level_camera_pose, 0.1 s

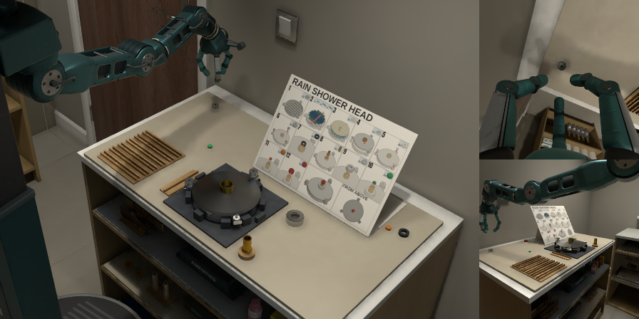R -47 1024 1791, 5 100 5, -75 7 -65, 42, tips 0 -29 153, 25 14 153, -25 15 152. Base. Camera 1171, 2 61 79, 100 -3 0
R488756698505600505425507435042t500500500i500500500m500500500 B500500500

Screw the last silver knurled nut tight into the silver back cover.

R488761698t500501500
